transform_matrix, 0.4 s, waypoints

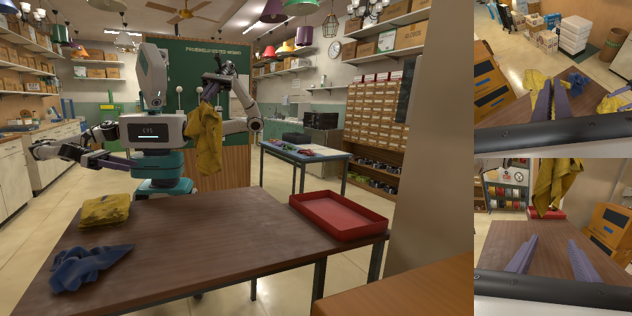R 392 11 1042, 3 98 -21, 100 -3 1, 60. L 391 322 1310, 80 -30 -52, -26 -95 15, 6. Base. Camera 1320 451 1306, -97 0 -24, 0 100 0
right matrix: 0.000 1.000 0.030 0.392 0.207 -0.029 0.978 0.011 0.978 0.006 -0.207 1.042; gripper: 0.060
left matrix: 0.542 -0.259 0.799 0.391 -0.019 -0.955 -0.297 0.322 0.840 0.146 -0.522 1.310; gripper: 0.006
base: 0.000 0.000 0.000

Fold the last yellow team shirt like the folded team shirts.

right matrix: 0.000 1.000 0.030 0.391 0.207 -0.029 0.978 0.006 0.978 0.006 -0.207 1.042
left matrix: 0.657 -0.295 0.694 0.402 -0.131 -0.951 -0.281 0.296 0.743 0.094 -0.663 1.266; gripper: 0.007
